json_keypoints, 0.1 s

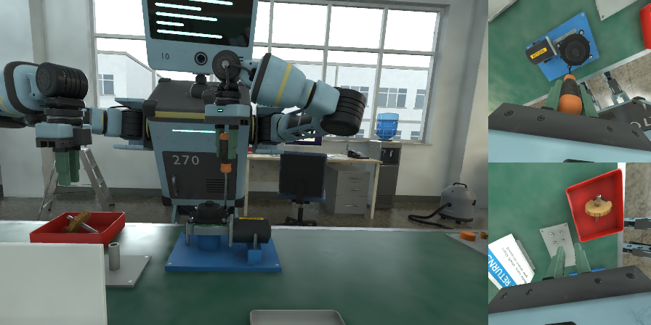R 434 -253 186, 1 0 -100, -100 2 -1, 19. L 366 95 246, -1 1 -100, -65 -76 0, 29. Base. Camera 995 107 318, -99 6 -15, 5 100 4
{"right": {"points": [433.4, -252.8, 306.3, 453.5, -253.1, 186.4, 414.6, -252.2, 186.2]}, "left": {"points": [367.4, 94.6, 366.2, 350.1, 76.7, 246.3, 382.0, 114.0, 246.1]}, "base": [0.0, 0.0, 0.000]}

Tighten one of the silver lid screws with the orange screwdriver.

{"right": {"points": [433.4, -252.8, 307.4, 453.7, -253.2, 187.5, 414.8, -252.3, 187.2]}, "left": {"points": [368.5, 95.1, 372.2, 361.9, 86.8, 252.2, 372.2, 104.4, 252.2]}, "base": [-0.1, 0.1, 0.000]}
